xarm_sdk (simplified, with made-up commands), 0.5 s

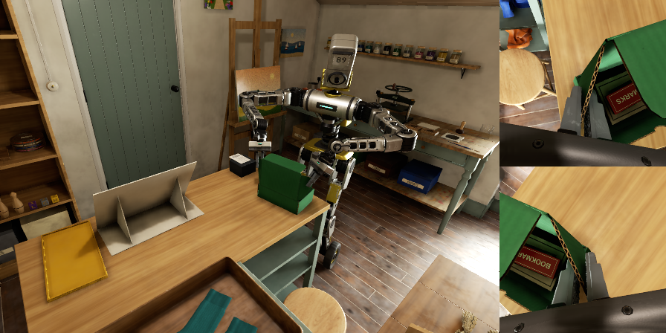R 523 -140 168, 41 32 -85, 59 -81 -2, 10. L 518 130 169, 42 -30 -85, -56 -83 2, 6. Base. Camera 1560 548 845, -71 -51 -48, -60 80 4
right.set_servo_cartesian([523.2, -139.6, 168.1, -178.5, -31.3, 35.4])
right.set_gripper_position(74)
left.set_servo_cartesian([517.7, 130.4, 168.8, 178.9, -31.3, -33.4])
left.set_gripper_position(45)
base.move(0.0, 0.0, 0.0)

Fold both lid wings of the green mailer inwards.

right.set_servo_cartesian([523.9, -139.0, 168.4, -178.5, -31.3, 35.5])
right.set_gripper_position(52)
left.set_servo_cartesian([518.3, 129.8, 168.1, 178.8, -31.1, -33.2])
left.set_gripper_position(61)
base.move(0.1, 0.0, 0.0)
